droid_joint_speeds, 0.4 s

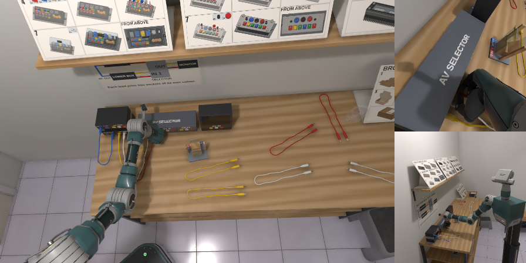R joints 23 27 40 60 -8 -84 91, 440 -609 22, 42 19 -89, -60 -67 -43, 0, tips 15 36 106, 18 56 108, 7 45 62, -11 43 56, -22 42 51. Torso joints 853. Base. Camera -217 -511 1276, 37 -20 -91, -65 -76 -10

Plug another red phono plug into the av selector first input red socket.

[-0.06, -0.03, 0.02, 0.10, 0.01, -0.04, -0.01, 1.00, -0.013, -0.035, 0.023, -0.010, 0.035, 0.029, 0.000, 0.000, 0.000, 0.000, 0.000, 0.000, 0.000, 0.000, 0.000, 0.000, 0.000, 0.000, 0.000]
